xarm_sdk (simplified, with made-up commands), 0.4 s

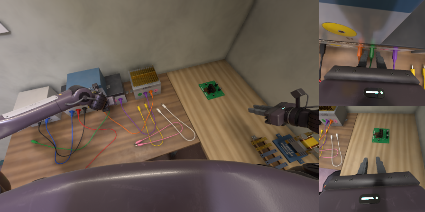R 386 -454 987, 65 30 -70, 43 -90 0, 24. L 544 280 838, 48 13 -87, 26 -97 0, 24. Base. Camera 123 -5 1476, 53 -3 -85, -6 -100 0
right.set_servo_cartesian([385.6, -454.5, 986.5, 179.9, -45.7, 25.3])
right.set_gripper_position(187)
left.set_servo_cartesian([544.2, 280.1, 838.1, 179.7, -29.5, 15.3])
left.set_gripper_position(187)
base.move(0.0, 0.0, 0.0)

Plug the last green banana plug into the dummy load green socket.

right.set_servo_cartesian([385.7, -454.5, 986.5, 179.9, -45.7, 25.3])
left.set_servo_cartesian([527.8, 282.6, 862.2, 179.8, -29.4, 15.7])
